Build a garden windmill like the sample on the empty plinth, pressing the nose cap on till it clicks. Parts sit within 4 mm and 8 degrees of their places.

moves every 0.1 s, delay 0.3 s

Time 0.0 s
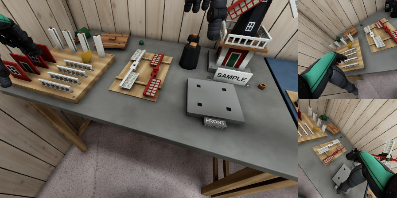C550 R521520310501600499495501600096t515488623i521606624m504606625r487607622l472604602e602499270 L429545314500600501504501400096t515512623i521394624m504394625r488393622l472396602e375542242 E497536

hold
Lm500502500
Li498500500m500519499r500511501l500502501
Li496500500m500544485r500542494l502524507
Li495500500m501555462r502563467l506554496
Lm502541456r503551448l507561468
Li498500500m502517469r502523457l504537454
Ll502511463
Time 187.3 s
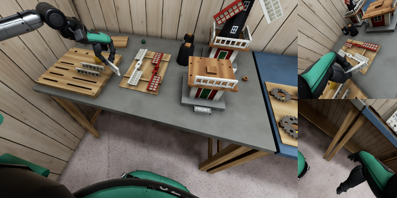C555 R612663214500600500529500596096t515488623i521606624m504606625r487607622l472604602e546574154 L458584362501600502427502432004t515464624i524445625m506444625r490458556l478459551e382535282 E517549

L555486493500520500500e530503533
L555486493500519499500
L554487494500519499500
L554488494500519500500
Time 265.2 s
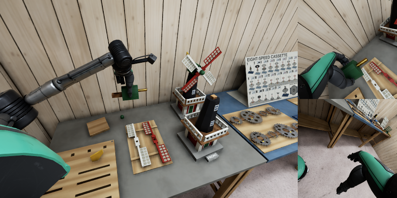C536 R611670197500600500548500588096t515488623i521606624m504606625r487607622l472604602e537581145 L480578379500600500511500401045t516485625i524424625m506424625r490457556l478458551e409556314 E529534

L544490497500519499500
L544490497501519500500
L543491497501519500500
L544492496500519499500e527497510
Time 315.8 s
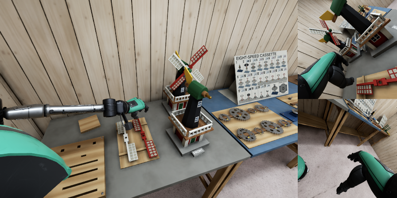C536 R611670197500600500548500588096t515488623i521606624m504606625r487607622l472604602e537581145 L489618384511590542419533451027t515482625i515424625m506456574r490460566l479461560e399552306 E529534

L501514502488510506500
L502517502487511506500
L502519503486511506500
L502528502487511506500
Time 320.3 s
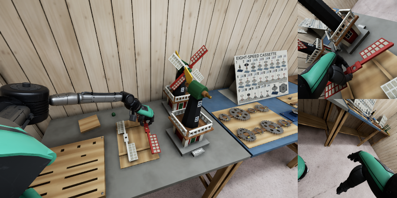C536 R611670197500600500548500588096t515488623i521606624m504606625r487607622l472604602e537580144 L494635382490599513403493477008t515469624i515436625m507456567r490460559l479460554e419553321 E529534

L525460487513506513500
L526461486514506513500m500499499r500498499l500499499
L528462485514507513500
L528463485514507513500e529483511
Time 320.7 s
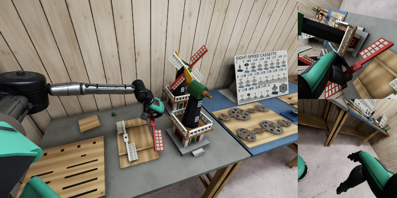C536 R611670197500600500548500588096t515488623i521606624m504606625r487607622l472604602e537580144 L505615377473589536404478483008t515469624i515436625m507456563r490459556l478459552e420546323 E529534

L529464485514506513500
L530465484514506512500
L531467483513506512500
L532468484514506513500
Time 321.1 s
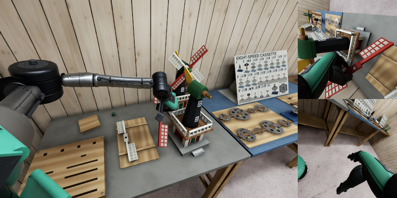C536 R611670197500600500548500588096t515488623i521606624m504606625r487607622l472604602e537580144 L514600372464576554407465486009t515469624i515436625m507455562r490457556l478458551e429540327 E529534

L534470484514506513500
L535472483514506513500
L537475482514506512500e550482495
L538478482514506512500
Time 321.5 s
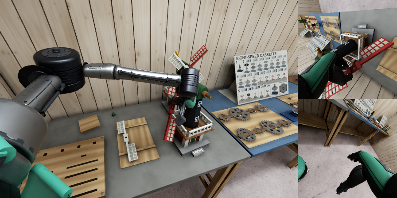C536 R611670197500600500548500588096t515488623i521606624m504606625r487607622l472604602e537580145 L529584365457553573415450485009t515469624i515436625m507455562r490457556l478458551e445534330 E529534

L540482482514507513500
L542485482514507513500
L543493483513506512500
L543500486512505510500
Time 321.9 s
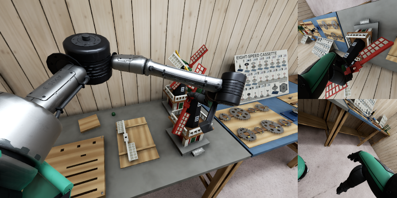C536 R611669197500600500548500588096t515488623i521606624m504606625r487607622l472604602e536580144 L542573359456532584422440482009t515469624i515436625m507455562r490457556l478458551e465526328 E529534

L536506492510505508500
L526509501506504505500
L513509510503502502500
L502506515e502501499
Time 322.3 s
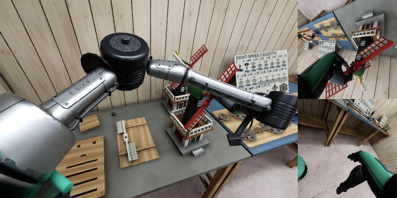C536 R611669197500600500548500588096t515488623i521606624m504606625r487607622l472604602e536580144 L563569352460505591433430474009t515469624i515436625m507455562r490457556l478458551e487526320 E529534

L497503513
hold
hold
hold
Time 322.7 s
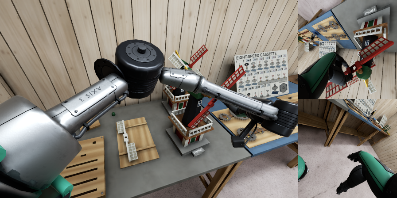C536 R611670197500600500548500588096t515488623i521606624m504606625r487607622l472604602e536580144 L568572356462499592435429472009t515469624i515436625m507455562r490457556l478458551e494529316 E529534

hold
hold
L499499501499501500500
L498499502498502500500
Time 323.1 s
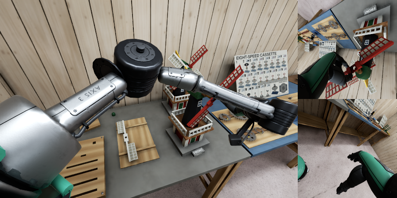C536 R611670197500600500548500588096t515488623i521606624m504606625r487607622l472604602e536580144 L567572357462500592435429473009t515469624i515436625m507455562r490457556l478458551e493528317 E529534

L498499502498502500500
L499499502498502501500
L499499502
L499499502
L499499503
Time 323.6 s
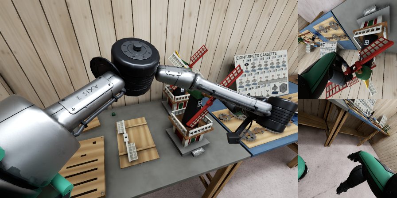C536 R611670197500600500548500588096t515488623i521606624m504606625r487607622l472604602e537580144 L567572357464502593434429476009t515469624i515436625m507455562r490457556l478458551e491528318 E529534

L498500504
L498500504
L498500503
hold
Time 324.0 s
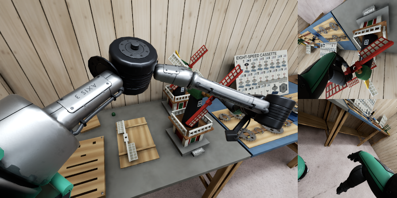C536 R611670197500600500548500588096t515488623i521606624m504606625r487607622l472604602e536580144 L567572358465502594434428477009t515469624i515436625m507455562r490457556l478458551e490528318 E529534

L499500501
hold
hold
L500500501
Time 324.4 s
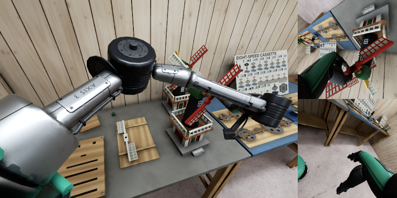C536 R611670197500600500548500588096t515488623i521606624m504606625r487607622l472604602e537580144 L566572359465502594434428477009t515469624i515436625m507455562r490457556l478458551e490528319 E529534

L500500503501499500500
L498500506
L497499507
hold
hold
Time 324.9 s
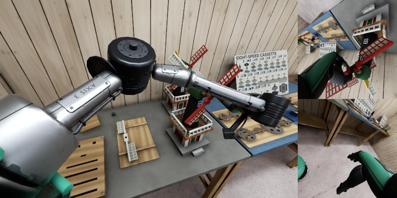C536 R611670197500600500548500588096t515488623i521606624m504606625r487607622l472604602e537580144 L566572360465502594434428477009t515469624i515436625m507455562r490457556l478458551e490528319 E529534

L500500500
hold
hold
hold
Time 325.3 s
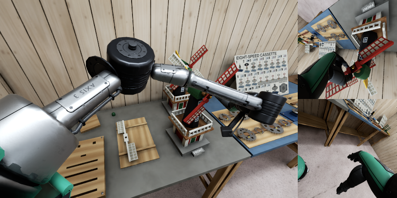C536 R611670197500600500548500588096t515488623i521606624m504606625r487607622l472604602e537580144 L565572362464502593435428476009t515469624i515436625m507455562r490457556l478458551e489528319 E529534

L498500504
L497500507499500500500t501485495i503515495
L497500506t500495499i501505499
Lt500501500i500499500
Lt500501500i499499500
L500499500t500502500i500499500
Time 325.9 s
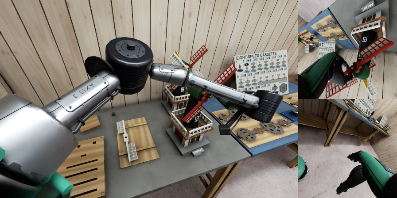C536 R611670197500600500548500588096t515488623i521606624m504606625r487607622l472604602e537580144 L564572364464502593434428477009t515469624i516436625m507455562r490457556l478458551e488528320 E529534

Lt500502500i500498500
Lt500507500i500494500m500501502r500501501l500501501
Lm500501506r500501502
Lm500501508r500502506l501502505
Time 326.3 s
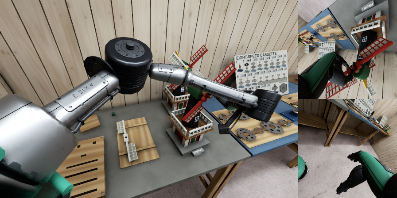C536 R611670197500600500548500588096t515488623i521606624m504606625r487607622l472604602e536580144 L564572364464502593435428477012t515472624i515434625m507455562r490457556l478458551e488528320 E529534

Lm500501507r500501504l501501503
L501500498t500502500i500498500m499500506r500503504l501501506
L504500490t500502500r500501505l500501504
L507499481t500503500i500498500l500501504
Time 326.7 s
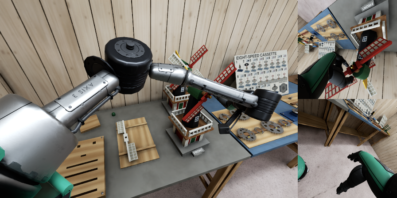C536 R611670197500600500548500588096t515488623i521606624m504606625r487607622l472604602e537580144 L564572364464502593434428477021t515478624i515428625m507456568r490458558l478459553e488528320 E529534

L507500475t500503500i500498500r500499503
L504503473500499499500
L496508473498499498500
L486513474495498496500e494501504
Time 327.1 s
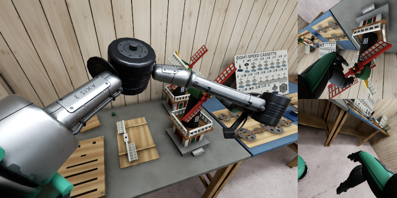C536 R611670197500600500548500588096t515488623i521606624m504606625r487607622l472604602e537580144 L566572359464502593434428477024t515480624i515425625m506457574r490460565l478461559e490528319 E529534

L474519479491496492500e482502511
L466523483489494490500
L460526488487493489500
L459526493486493488500
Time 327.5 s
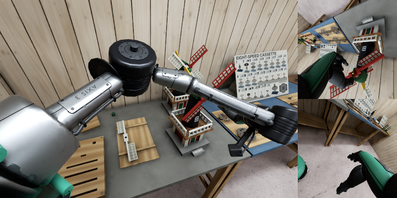C536 R611670197500600500548500588096t515488623i521606624m504606625r487607622l472604602e536580145 L564575349463507593433429478027t515482624i515424625m506456574r490460566l478461559e490529319 E529534

L458525498486493488500
L458525501486493489500
L457525505486493489500
L457525508487493488500e444511505
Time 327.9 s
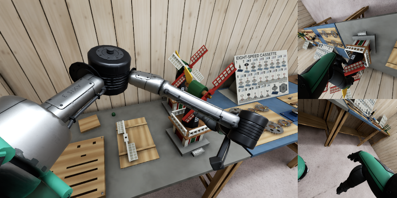C536 R611670197500600500548500588096t515488623i521606624m504606625r487607622l472604602e537580144 L547588343459532585422439485027t515482624i515424625m506456574r490460566l478461559e476533326 E529534

L457525511487493488500e442509500
L458524512486493489500
L458524514486493489500
L459523517487494488500
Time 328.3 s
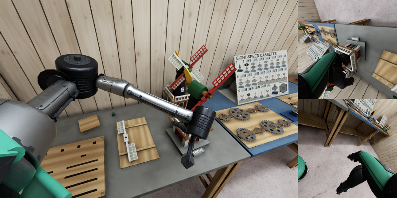C536 R611670197500600500548500588096t515488623i521606624m504606625r487607622l472604602e537580144 L529600345459555573414451488027t515482624i515424625m506456574r490460566l478461559e454538330 E529534

L459523519487494488500
L459523520487494488500
L459523521486494488500
L460524522486494489500
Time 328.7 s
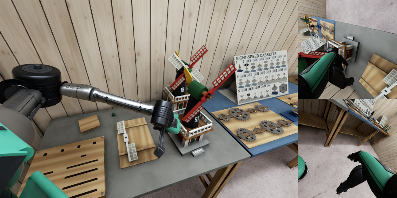C536 R611670197500600500548500588096t515488623i521606624m504606625r487607622l472604602e537580145 L511611350464574556408464488027t515482624i515424625m506456574r490460566l478461559e428543326 E529534

L461523523487493489500
L461523524487493488500
L461524526486494488500
L462524527486494488500
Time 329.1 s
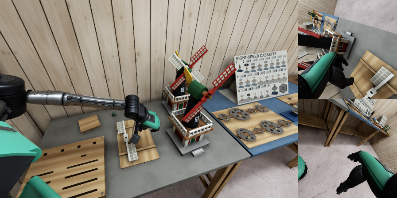C536 R611670197500600500548500588096t515488623i521606624m504606625r487607622l472604602e537580145 L496620358472587540404475486027t515482624i515424625m506456574r490460566l478461559e410545317 E529534

L462525527487494488500
L463526528488494489500e504506503
L467526527489494490500
L472526525492496492500
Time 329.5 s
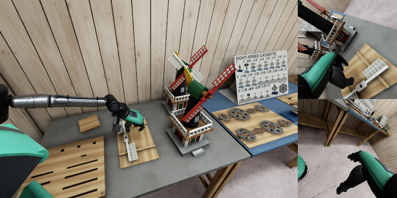C536 R611670197500600500548500588096t515488623i521606624m504606625r487607622l472604602e537580145 L478632369487598517403491479027t515482624i515424625m506456574r490460566l478461559e403546311 E529534

L481527516495498495500
L490525508
L497523503
L499519501
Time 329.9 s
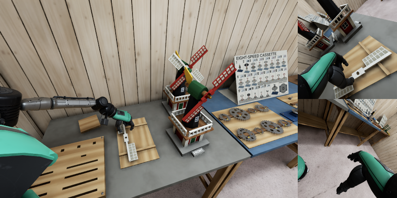C536 R611670197500600500548500588096t515488623i521606624m504606625r487607622l472604602e537580145 L466642379498600504404499473027t515482624i515424625m506456574r490460566l478461559e406550313 E529534

L500511500
L500504500500499500500
hold
hold
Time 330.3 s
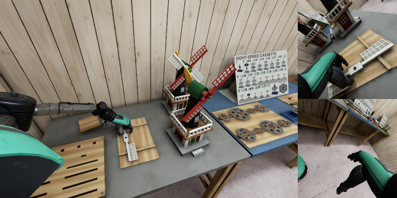C536 R611670197500600500548500588096t515488623i521606624m504606625r487607622l472604602e537580145 L463652381499600502404500473027t515482624i515424625m506456574r490460566l478461559e410556315 E529534

L500503499t500497500i500503500
L500507499t500496500
Lt501489499i501510499m500500498r500500498l501500499
L500502500t500496500i500504500m500500501r500500501l501500500
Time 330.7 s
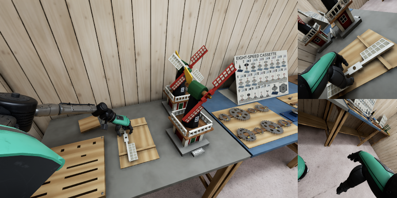C536 R611670197500600500548500588096t515488623i521606624m504606625r487607622l472604602e537580145 L463653381500600502404500472027t515482624i515424625m506456574r490460566l478461559e411557315 E529534

Lt500497500i500504500r500500501
Lt499498501i499503501l500500501
hold
Lt500496500i500505500
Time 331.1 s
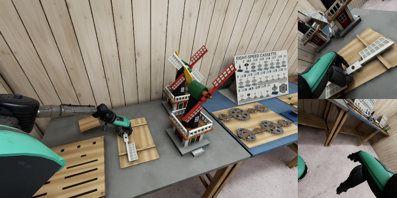C536 R611670197500600500548500588096t515488623i521606624m504606625r487607622l472604602e537580144 L463655381499600502404500472015t516474624i516431625m506457573r490460565l479461559e411558315 E529534

Lt500495500i500507500
Lt500495500i500507500
Lt501494499i501507498m500500499r500500499l500500499
Lt501486496i502514495m500500497r500500497l500500498
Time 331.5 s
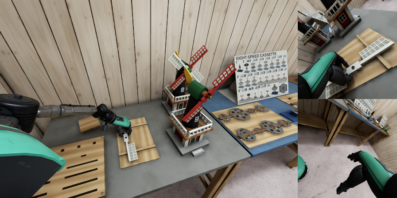C536 R611670197500600500548500588096t515488623i521606624m504606625r487607622l472604602e537580145 L463655381499600502404500472011t515472625i515434626m506457574r490460566l479461560e411558315 E529534

Lt502478492i504521491l501500497
L501498500t502478492m500500497r500500497
L502491499t502476492i504522492m500500497r500500497l501499497
L503483497501500500500t502477492m500500497r500500497
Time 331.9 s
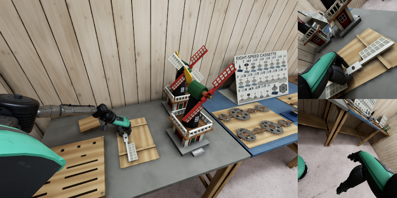C536 R611670197500600500548500588096t515488623i521606624m504606625r487607622l472604602e537580145 L463655381499600502404500472010t515471625i515437626m506456574r490460565l479461559e411558315 E529534

L510476490503499500500m500500497r500500497l500500498
L517473483506497499500m500500497r500500497l500500498
L519476481508496499500
L518482482509496499500i502523491m500500497r500499497l500499498e487482492
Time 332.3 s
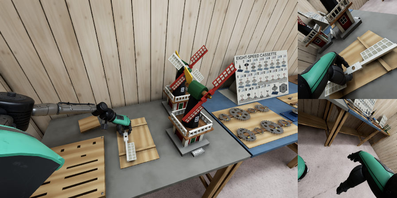C536 R611670197500600500548500588096t515488623i521606624m504606625r487607622l472604602e537580144 L464650380499600503404500472008t515470624i517437626m506456569r490460561l479460555e409556314 E529534

L518485484509496500500
L517486485508496499500t503478492m500500497l500499498
L515488486507497499500m500499498r499499499
L514489487507497499500
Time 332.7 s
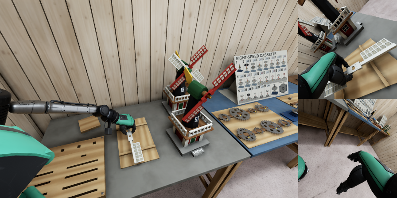C536 R611670197500600500548500588096t515488623i521606624m504606625r487607622l472604602e537580145 L472641373500599515406505467008t515470624i515437626m506456566r491459558l479460553e402548310 E529534

L514489488507497499500
L514490489507497499500m500500499r500498499l500499500
L517488487509496500500
L521485484512494500500e497510494
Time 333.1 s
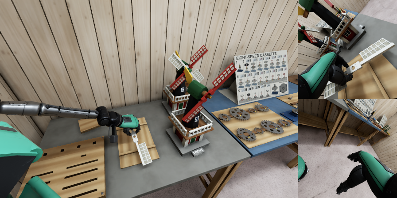C536 R611670197500600500548500588096t515488623i521606624m504606625r487607622l472604602e537580144 L478636368501597524407510464009t515470624i515437626m506455563r490458556l478459551e399545307 E529534

L525481482514494499500
L529479480515493499500
L535476479517493498500
L537476477518492498500
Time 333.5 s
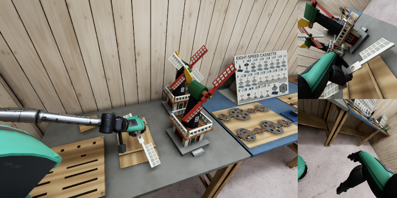C536 R611670197500600500548500588096t515488623i521606624m504606625r487607622l472604602e537580144 L487630361499592538410515460009t515470624i515437626m506455563r490457556l478458551e397548305 E529534

L537476478518492499500
L536475480518492499500e535526521
L537475481518492499500
L538476482518492499500
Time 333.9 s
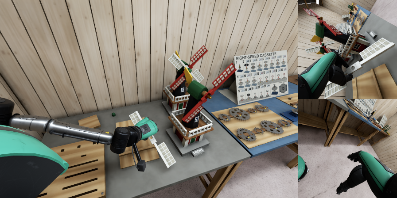C536 R611670197500600500548500588096t515488623i521606624m504606625r487607622l472604602e537580145 L499622354496582556414526456009t515470624i515437626m506455562r490457556l478458551e402554308 E529534

L538476484518492500500
L538475486518492500500
L538475488518492499500e560522508
L539475490518492499500e561516505
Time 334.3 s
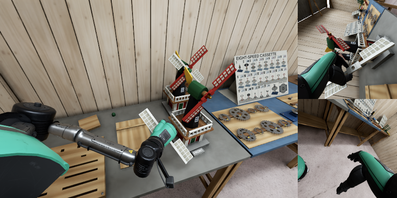C536 R611670197500600500548500588096t515488623i521606624m504606625r487607622l472604602e537580145 L517609345489563577421541455009t515470624i515437626m506455562r490457556l478458551e418566316 E529534

L539474492518492499500
L539473495518492499500e553516492
L539472499518492499500e547521484
L538473503517492499500e542522479
